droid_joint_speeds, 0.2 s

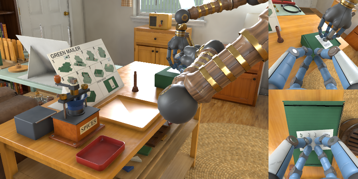R joints 62 86 -106 102 80 -74 -89, 663 -389 108, 3 0 -100, -65 76 -3, 16, tips 0 -18 180, 18 0 179, 0 18 179, -18 0 179. L joints 34 48 -106 126 -3 -62 -150, 569 -198 183, 65 -62 -44, -3 -60 80, 14, tips 0 17 179, 16 0 178, 0 -17 179, -17 0 179. Torso joints 350. Base. Camera 167 997 537, 46 -81 -37, -87 -49 0

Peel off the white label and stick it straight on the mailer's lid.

[0.15, -0.02, -0.05, 0.25, -0.10, 0.00, 0.12, 0.92, 0.000, 0.000, 0.000, 0.000, 0.000, 0.000, 0.000, 0.000, 0.000, 0.000, 0.000, 0.000, 0.00, 0.00, 0.00, -0.01, 0.00, 0.01, 0.00, 0.93, 0.000, 0.000, 0.000, 0.000, 0.000, 0.000, 0.000, 0.000, 0.000, 0.000, 0.000, 0.000, 0.001, 0.000, 0.000, 0.00]
